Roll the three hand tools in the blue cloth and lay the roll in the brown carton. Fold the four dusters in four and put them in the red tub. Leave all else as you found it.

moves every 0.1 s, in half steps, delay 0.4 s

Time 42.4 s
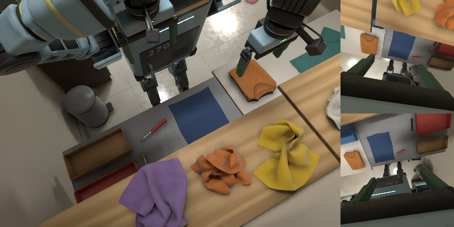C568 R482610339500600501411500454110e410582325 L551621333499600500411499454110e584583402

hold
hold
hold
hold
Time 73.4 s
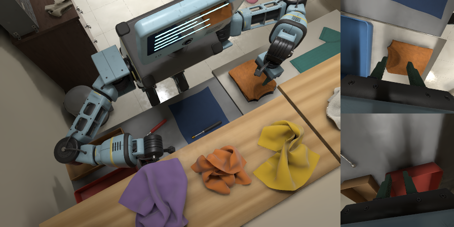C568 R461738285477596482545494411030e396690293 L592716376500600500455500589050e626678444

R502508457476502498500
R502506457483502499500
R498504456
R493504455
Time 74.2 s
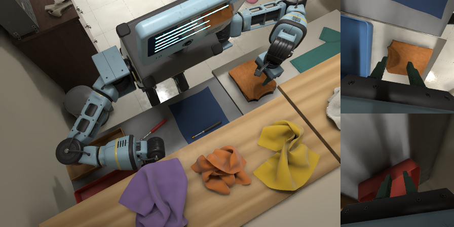C568 R462742266479585452542464417030e396691292 L592716376500600500455500589050e626679444

R472504440502500501500
R467504436
R466502432
R463500429
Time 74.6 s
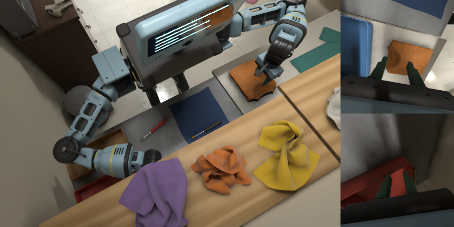C568 R458742254479585452542464417030e394691293 L592716376500600500455500589050e626679444

R458500426502500501500
R455502423
R453500422
R455500426
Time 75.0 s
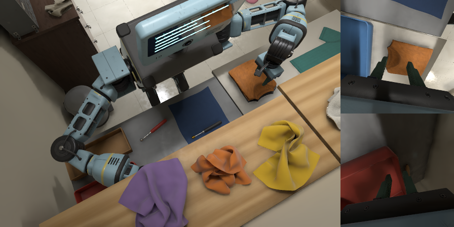C568 R451743240478586453542465416030e392691295 L592716376500600500455500589050e626679444

R472502453
R490502484
hold
hold
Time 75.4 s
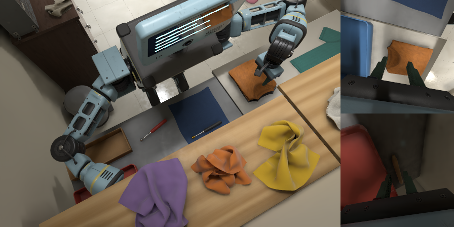C568 R442743225478586454542466416030e391691295 L592716376500600500455500589050e626679444

hold
R495504496510498503510
R491506489519498505500
R489508485523500506500
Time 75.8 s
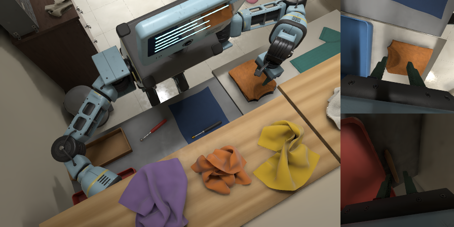C568 R439743219478586454542466416030e392691294 L592716376500600500455500589050e626679444

R486508486523500506500e535490483
R487506487522500505500 L498500499
R486504486520500507500
R489504485522498508500
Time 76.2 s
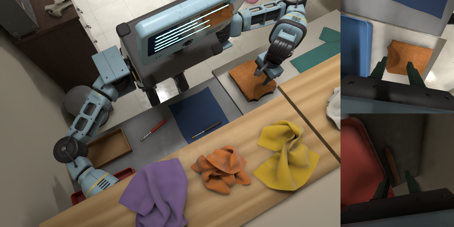C568 R438743218477588460544472414039e394691293 L592716377500600500455500589050e626679444

R489502485520498507500
R494500492513500503500
hold
hold
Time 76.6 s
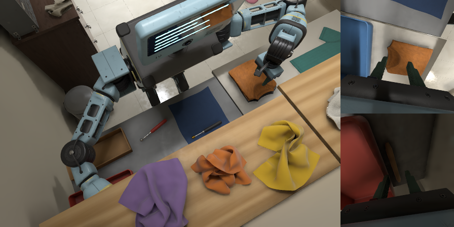C568 R434745214472593477545492411039e403689289 L591716376500600500455500589050e626678444

hold
R500502500500500500493
R500504500
R498508499503500497500
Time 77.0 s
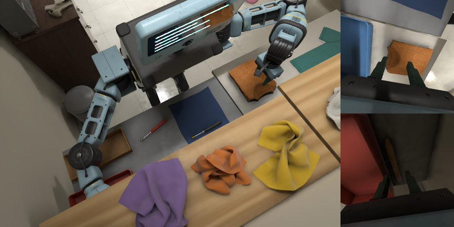C568 R433745213470594485545501411039e410689287 L591716376500600500455500589050e626678444

R497510497
R496512499503500497500
R496512499504500495500
R497510497504500495500
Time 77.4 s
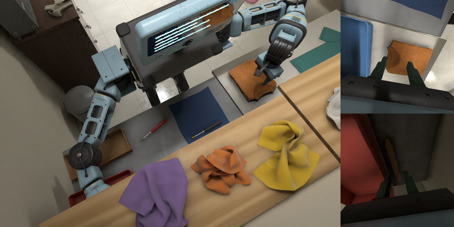C568 R433745213470594485545501411032e410689287 L591716376500600500455500589050e626678444

R497510497503500497500
R496510499504500498500
R496510499505500497500
R498512499504498495500
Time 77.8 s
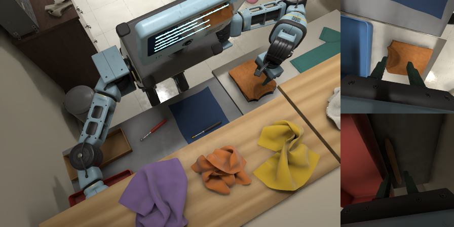C568 R432748212473596488545502411032e410690287 L591716376500600500455500589050e626678444

R498512499503500497500
R497510497503500497500
R497510497504500495500
R496510499504500495500
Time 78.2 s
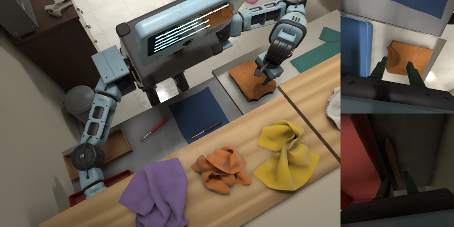C568 R432750212475596491545503411032e412691287 L591716376500600500455500589050e626678444

R496510499504500498500
R497508500
R500504500501500498500
hold
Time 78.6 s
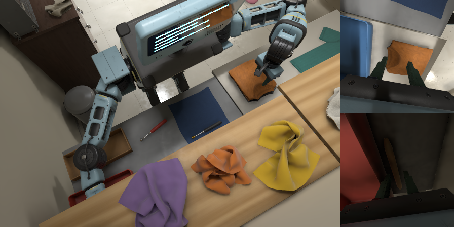C568 R431752212478597493546504411032e413693286 L591716376500600500455500589050e626678444

hold
hold
R502502501
R500506500
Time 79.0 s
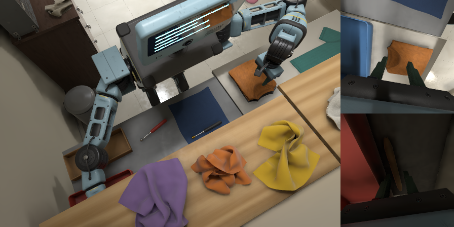C568 R430754212479598495546505411032e414693286 L591716376500600500455500589050e626678444

R498508499
R500508500
R502508501
R500508500
R500508500
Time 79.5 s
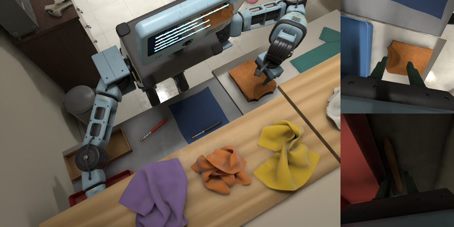C568 R431754212479598495546505411032e414694286 L591716376500600500455500589050e626678444

R500508500
R500508500
R500508500
R500508500
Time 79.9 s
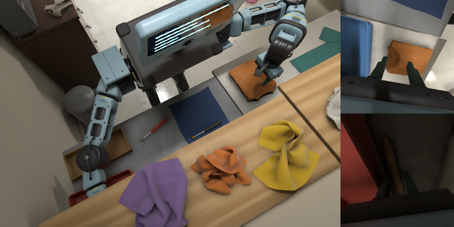C568 R431756212479598495546505411032e415694286 L591716376500600500455500589050e626678444

R499508502
R497508500
R498508499
R500508500
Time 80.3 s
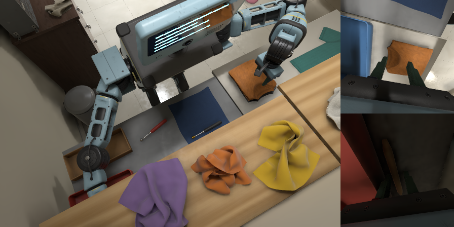C568 R431758212479598495546505411032e415695286 L591716376500600500455500589050e626678444

R500508500
R500508500
R500500500
hold
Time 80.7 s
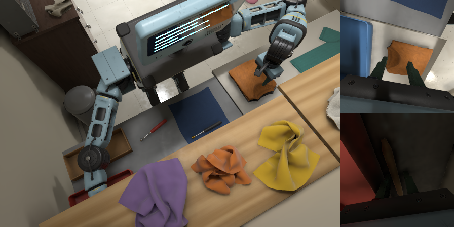C568 R430760212479598495546505411032e415696286 L591716376500600500455500589050e626678444

hold
hold
hold
hold
